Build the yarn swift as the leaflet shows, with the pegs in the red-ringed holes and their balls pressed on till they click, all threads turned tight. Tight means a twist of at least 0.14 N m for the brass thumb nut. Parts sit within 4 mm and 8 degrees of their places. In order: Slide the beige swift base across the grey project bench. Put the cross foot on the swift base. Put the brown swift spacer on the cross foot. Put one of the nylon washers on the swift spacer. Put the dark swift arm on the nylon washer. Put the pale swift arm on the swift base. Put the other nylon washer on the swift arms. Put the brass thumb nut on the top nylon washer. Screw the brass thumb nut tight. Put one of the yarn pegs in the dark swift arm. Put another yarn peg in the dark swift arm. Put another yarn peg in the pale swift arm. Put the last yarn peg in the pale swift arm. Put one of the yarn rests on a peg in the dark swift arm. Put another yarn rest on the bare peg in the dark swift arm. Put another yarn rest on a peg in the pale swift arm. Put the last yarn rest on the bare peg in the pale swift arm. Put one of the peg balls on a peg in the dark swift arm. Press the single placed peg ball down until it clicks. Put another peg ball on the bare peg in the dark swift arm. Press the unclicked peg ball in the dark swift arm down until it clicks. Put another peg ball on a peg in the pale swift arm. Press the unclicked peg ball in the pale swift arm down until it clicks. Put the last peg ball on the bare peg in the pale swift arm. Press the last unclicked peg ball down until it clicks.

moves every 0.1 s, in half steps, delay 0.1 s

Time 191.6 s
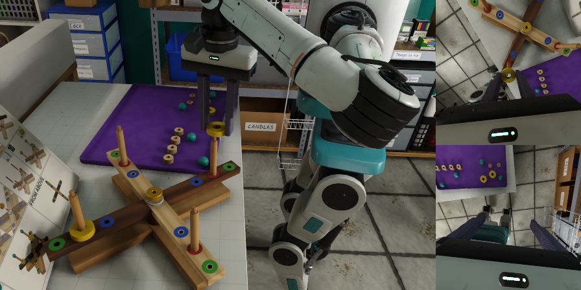C535 R542558529500600500529500596128e578505593 L503596398500600500406500535041e553553348

L499518497
L500518500
L500516500
L500514500
L500512500
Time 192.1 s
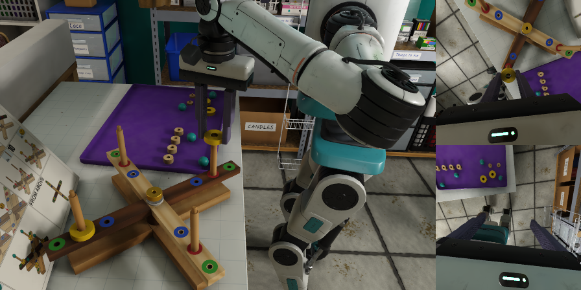C535 R542558529500600500529500596128e578505593 L502600398500600500406500535041e555553348

hold
hold
hold
L500514500
L500530500
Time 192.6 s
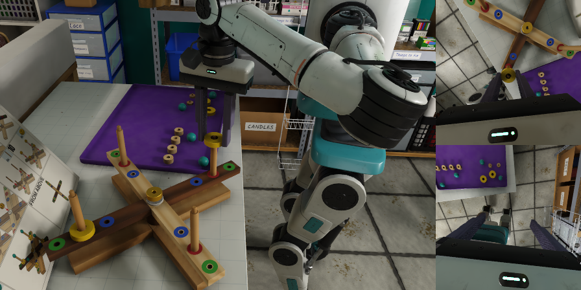C535 R542558529500600500529500596128e578505593 L502602398500600500406500535041e556553347

L500544500
L500550500
L502554501
L502554501
L500544500
